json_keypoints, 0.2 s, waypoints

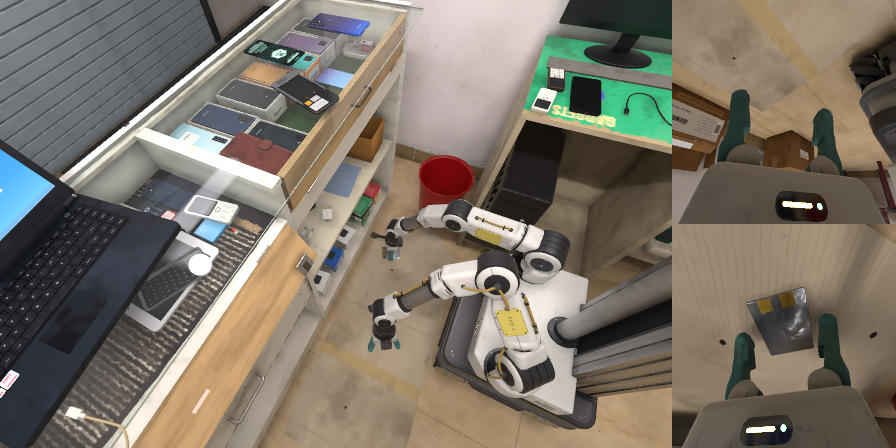R 544 -212 30, 3 2 -100, 41 -91 0, 72. L 398 251 285, -15 23 -96, -85 -53 0, 72. Camera 363 479 1368, 30 -45 -84, -89 -46 -7
{"right": {"points": [540.3, -213.6, 149.7, 525.1, -169.8, 29.8, 562.8, -253.7, 29.7]}, "left": {"points": [415.1, 223.2, 400.9, 358.7, 226.6, 285.5, 436.3, 275.1, 285.4]}}

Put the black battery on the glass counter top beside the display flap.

{"right": {"points": [544.2, -211.3, 142.3, 525.5, -169.7, 22.1, 563.2, -253.6, 22.4]}, "left": {"points": [415.3, 223.2, 400.8, 358.8, 226.5, 285.5, 436.4, 275.0, 285.2]}}
